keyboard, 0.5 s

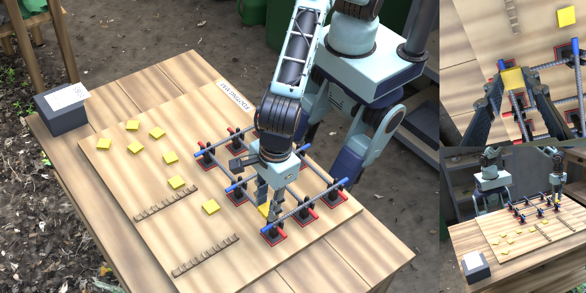R 109 912 661, -1 100 0, -55 0 83, 33. Base. Camera 1893, 0 73 68, 100 0 0

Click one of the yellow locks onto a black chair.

> d19 f1 s5 q1 x33
